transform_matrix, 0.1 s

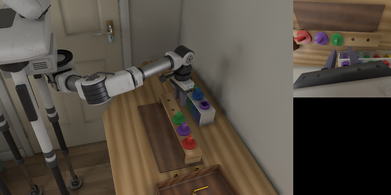R 733 -214 170, 1 0 -100, -27 96 -1, 36. Camera 378 -1072 943, 18 75 -64, 97 -24 -1
matrix: -0.964 -0.266 0.008 0.733 -0.266 0.964 -0.005 -0.214 -0.006 -0.007 -1.000 0.170; gripper: 0.036

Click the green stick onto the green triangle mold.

matrix: -0.988 -0.157 0.003 0.726 -0.157 0.988 -0.004 -0.233 -0.002 -0.005 -1.000 0.151
